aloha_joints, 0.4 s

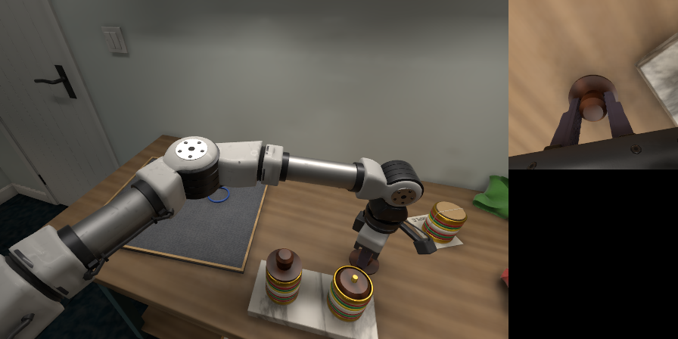R joints 12 96 98 68 82 85 32, 692 -450 22, 1 1 -100, -94 35 0, 31. Torso joints 583. Base. Camera 285 -335 538, 75 29 -60, 34 -94 -2
[0.203, 1.668, 1.712, 1.180, 1.433, 1.483, 0.555, 0.28, 0.583, 0.000, 0.000, 0.000]

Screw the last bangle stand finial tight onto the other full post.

[0.203, 1.742, 1.670, 1.187, 1.380, 1.544, 0.399, 0.21, 0.583, 0.000, 0.000, 0.000]
